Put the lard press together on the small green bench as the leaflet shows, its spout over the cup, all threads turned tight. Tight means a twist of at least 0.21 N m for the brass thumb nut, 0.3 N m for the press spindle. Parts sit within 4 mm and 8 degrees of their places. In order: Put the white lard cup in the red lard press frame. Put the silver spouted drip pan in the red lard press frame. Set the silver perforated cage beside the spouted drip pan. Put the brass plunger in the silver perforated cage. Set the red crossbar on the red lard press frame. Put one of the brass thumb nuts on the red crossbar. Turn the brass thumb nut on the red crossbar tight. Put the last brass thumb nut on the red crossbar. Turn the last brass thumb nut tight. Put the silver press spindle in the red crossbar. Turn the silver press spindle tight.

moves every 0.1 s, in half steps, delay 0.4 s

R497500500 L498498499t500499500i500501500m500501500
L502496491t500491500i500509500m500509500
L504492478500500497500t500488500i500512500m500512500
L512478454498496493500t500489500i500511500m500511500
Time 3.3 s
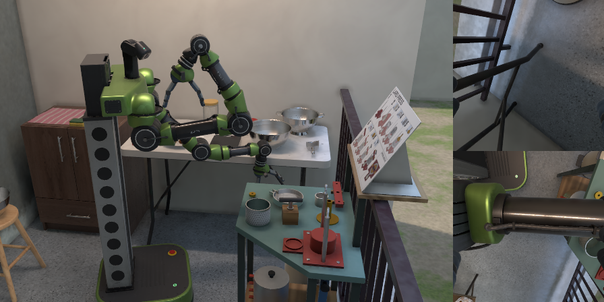C522 R457624668500600500599500517126t500425646i512574647m488574647e511645674 L558788803547588508413548485126t500575645i512426647m488426647e462725787

L521460426495490486500t500489500i500511500m500511500
L524436408491478478500t500489500i500511500m500511500
L525416404488466473500t500489500i500511500m500511500
L517400415482456471500t500489500i500511500m500511500
L508390430477450470500t500498500i500499500m500499500
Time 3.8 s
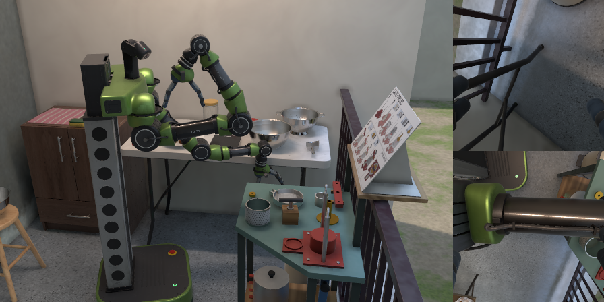C522 R457624669500600500599500517126t500425646i512574647m488574647e511645674 L559786800549587508414549484107t500563646i512439647m488439647e461725785

R497498500 L491388448472446471500t500489500i500508500m500508500
L482388461468446473500t500497500i500504500m500504500
L469390469465446476500t500496500i500504500m500504500
L459390474463446479500t500495499i500504499m500504499
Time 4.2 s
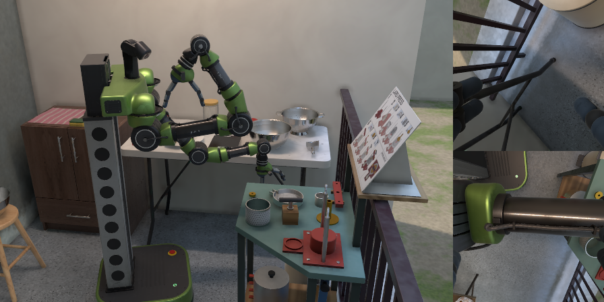C522 R457624668500600500599500517126t500425646i512574647m488574647e511645674 L563773785558580512426559466081t500550646i512452647m488452647e457729779

L449394474460448483500t500481497i500514499m500514499
L441398475458452486500t500499500i500501500m500501500
L443412476463460489500t500506500i500498500m500498500
L450432483470470493500t500510501
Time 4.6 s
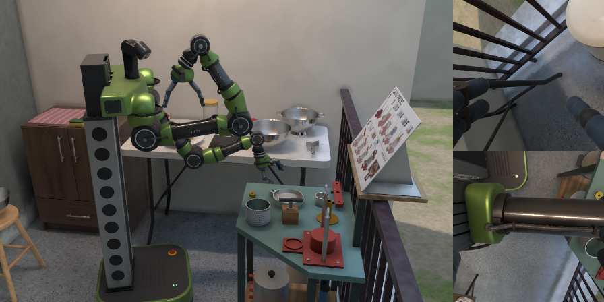C522 R457624668500600500599500517126t500425646i512574647m488574647e511645674 L561756779565574518449560438073t500545646i512455647m488455647e452733778

L465458486481482495500
L480478493
L492490497496496499500
L497496500
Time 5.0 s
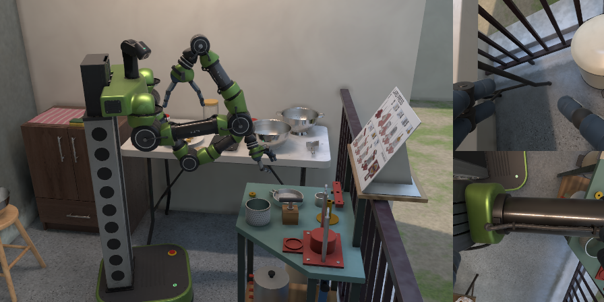C522 R457624668500600500599500517126t500425646i512574647m488574647e511645674 L553740775566573519472547416066t500541645i512459647m488459647e447737778

hold
hold
hold
hold
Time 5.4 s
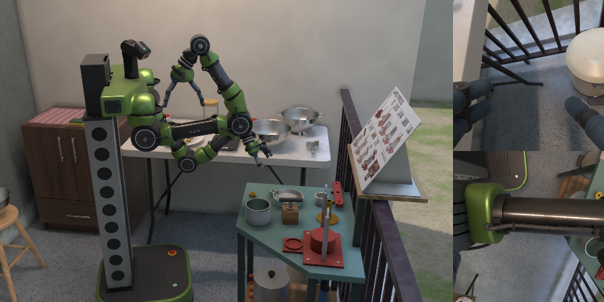C522 R457624668500600500599500517126t500425646i512574647m488574647e511645674 L550736774566573518478542412069t500544646i512457646m488457646e446737778

L497498500
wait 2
L497496500
R497494500 L497494500
R497488500e500492500 L497486500e502488501
R497478500e500482500 L497476500e500478500
R497468500e502472501 L499466502e500464500
R497458500e502462501 L497458500e500456500
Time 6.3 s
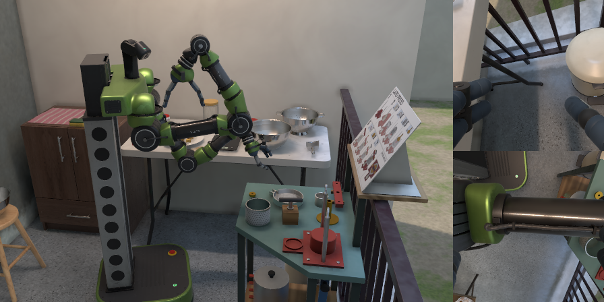C522 R457624668500600500599500517126t500425646i512574647m488574647e511645674 L549736774566573518478542412069t500544646i512457646m488457646e446737778

R497448500e500452500 L499448502e502448501
R497438500e500444500 L498438499e504442501
R497430500e499434502 L498428499e507438500
R497430500e499434502 L498430499e507438500
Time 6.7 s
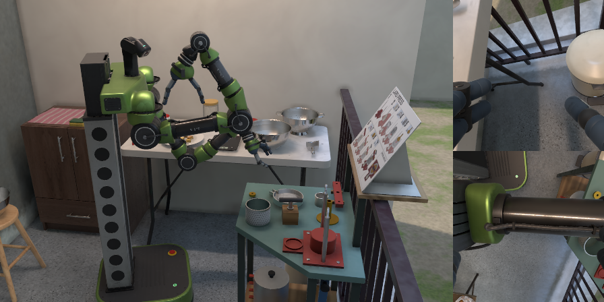C522 R457620668500600500599500517126t500425646i512574647m488574647e511641674 L549732774566573518478542412069t500544646i512457646m488457646e446733778

R497436500e499440502 L497434500e504440501
R497440500e500446500 L499440502e502442501
R497442500e502448501 L499442502e502442501
R497442500e500446500 L499442502e502442501
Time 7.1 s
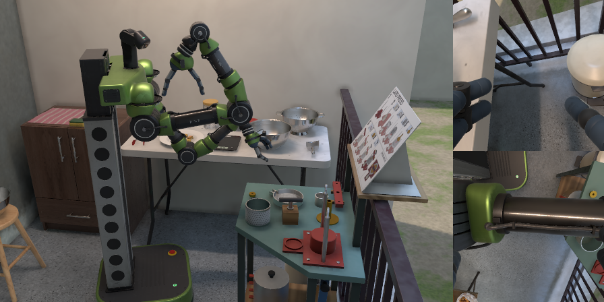C522 R457609668500600500599500517126t500425646i512574647m488574647e510631673 L549722774566573518478542412069t500544646i512457646m488457646e446724778

R497444500e502448501 L497444500e500442500
R497442500e502446501 L497442500e500442500
R497440500e502446501 L497440500e502440501
R497442500e502446501 L498440499e502440501
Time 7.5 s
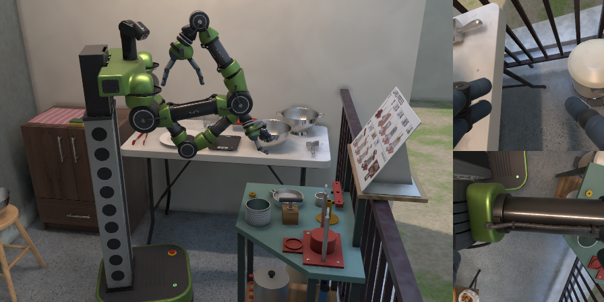C522 R457600668500600500599500517126t500425646i512574647m488574647e510621673 L549713774566573518478542412069t500544646i512457646m488457646e446715778

R497440500e500444503 L498438499e503440500
R497442500e502446501 L498440499e502442501
R497442500e500446503 L497442500e502442501
R497444500e502448501 L497444500e500442500
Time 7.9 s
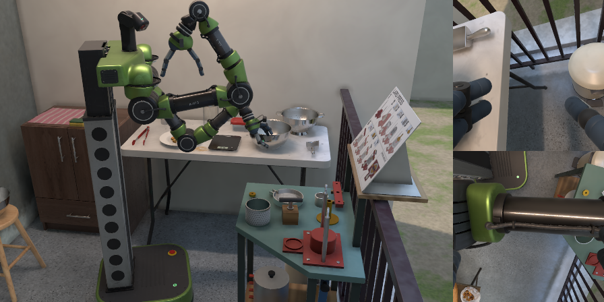C522 R457591668500600500599500517126t500425646i512574647m488574647e510612673 L549703774566573518478542412069t500544646i512457646m488457646e446706778

R497442500e502446501 L499442502e502440501
R497440500e500444500 L499438502e502440501
R497440500e502444501 L499438502e502440501
R496440502e500444503 L497438500e502440501
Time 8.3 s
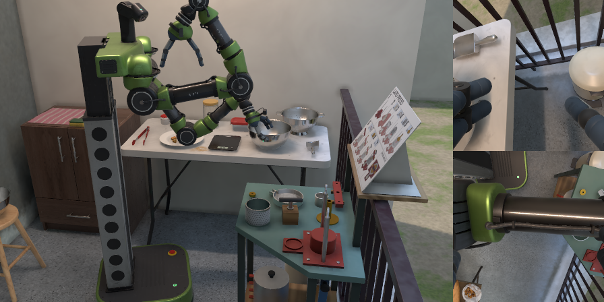C522 R457582668500600500599500517126t500425646i512574647m488574647e510603673 L549694774566573518478542412069t500544646i512457646m488457646e446697778

R496440502e500444503 L497438500e502440501
R496438502e500444503 L497438500e502440501
R497440500e500444500 L497440500e502440501
R497440500e500446500 L497440500e502440501
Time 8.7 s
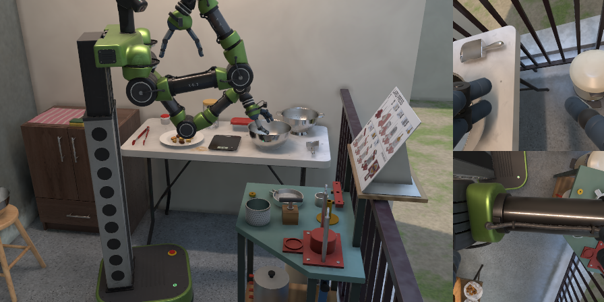C522 R457573668500600500599500517126t500425646i512574647m488574647e510594673 L549685774566573518478542412069t500544646i512457646m488457646e446687778

R497444500e500448500 L498442499e500442500
R497442500e500446500 L498442499e502442501
R496442499e500446500 L498442499e502442501
R496440499e500446500 L497442500e502442501
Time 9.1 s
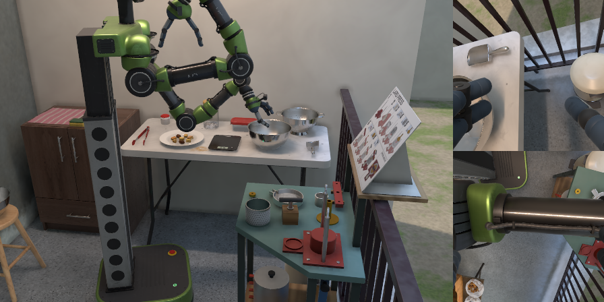C522 R457563668500600500599500517126t500425646i512574647m488574647e510585674 L549676774566573518478542412069t500544646i512457646m488457646e446678778

R496442499e500446500 L497442500e502442501
R497444500e502448501 L497442500e502442501
R497446500e500450503 L497444500e500442500
R497450500e502454501 L499448502e497444500
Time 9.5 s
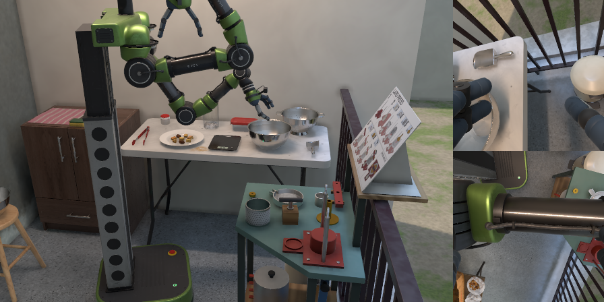C522 R457554668500600500599500517126t500425646i512574647m488574647e510576673 L549667774566573518478542412069t500544646i512457646m488457646e446669778

R496458502e502462501 L499456502e494448501
R496466502 L497466500e497460500
R496478502 L497478500e499474502
R497486500
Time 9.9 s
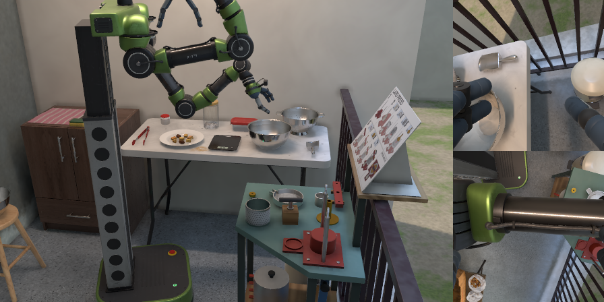C522 R457546668500600500599500517126t500425646i512574647m488574647e510567673 L549658774566573518478542412069t500544646i512457646m488457646e446660778

hold
hold
hold
L497496500
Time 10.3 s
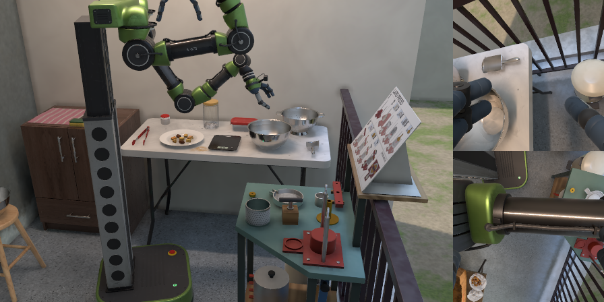C522 R457542668500600500599500517126t500425646i512574647m488574647e511563674 L549654774566573518478542412069t500544646i512457646m488457646e445655778

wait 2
B501497499
B503490495
B506481490
B509472485
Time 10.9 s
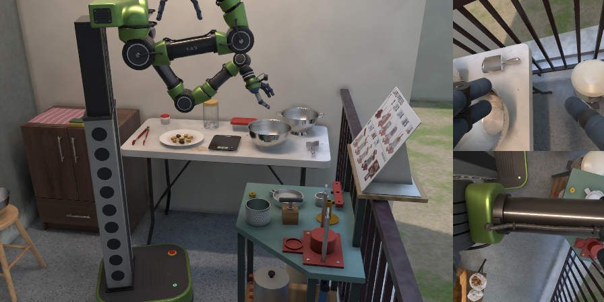C522 R457542668500600500599500517126t500425646i512574647m488574647e511563673 L549654774566573518478542412069t500544646i512457646m488457646e445655778

B512463481
B514454477
B516447474
B517442471
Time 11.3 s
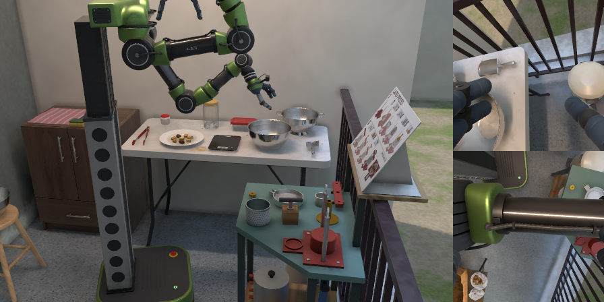C522 R458541662500600499599500515126t500425646i512574647m488574647e513563664 L553654765566573516476541412069t500544646i512457646m488457646e450655770

B518438468
B519434466
B520432465
B520431465
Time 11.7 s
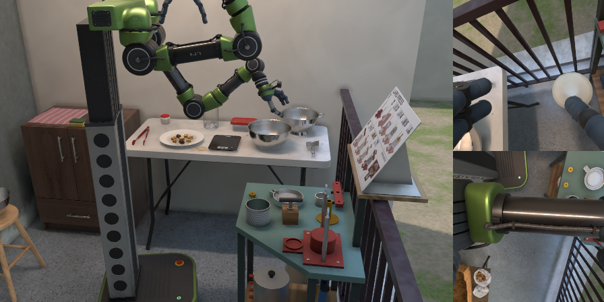C522 R464542636500600500600500507126t500425646i512574647m488574647e518563636 L566654733567573512470542414069t500544646i512457646m488457646e463655746

B520431465
B519433466
B519436467
B517441470
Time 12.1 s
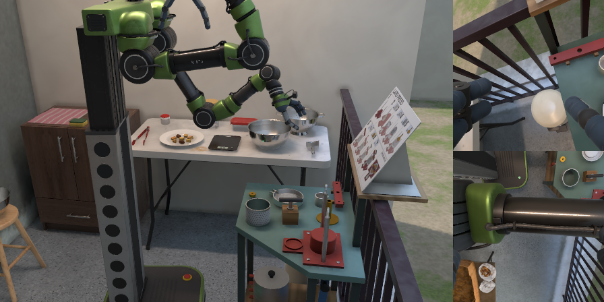C522 R467541604500600500600500497126t500425646i512574647m488574647e521563598 L579654689568573505461542418069t500544646i512457646m488457646e477655713

B516447473
B514454476
B512461479
B510469484
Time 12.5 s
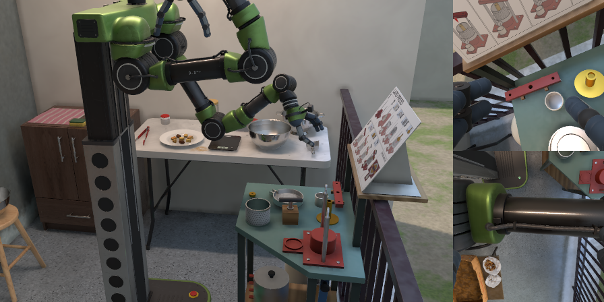C522 R468542571500600500599500488126t500425646i512574647m488574647e521562561 L587654646568573499454542422069t500544646i512457646m488457646e488655679

B507478489
B504488494
hold
hold
